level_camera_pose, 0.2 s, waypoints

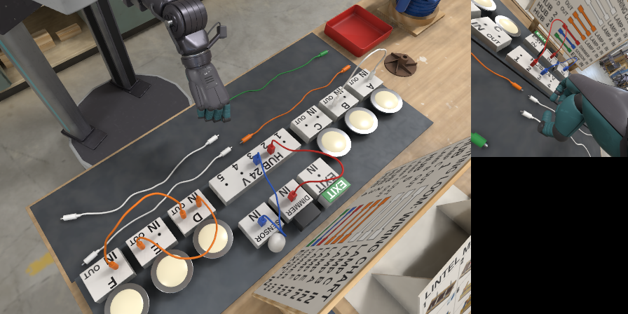R -48 653 485, -14 99 -1, 56 7 -82, 8, tips 18 29 104, 18 67 105, 7 37 87, -8 31 78, -18 32 71. Base. Camera 769, 1 87 49, 100 -1 0
R488663371486599499556507418008t500500500i500500500m500500500r500500500l500500500 B500500500

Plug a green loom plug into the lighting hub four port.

R490664375474596489556505417008l500500501
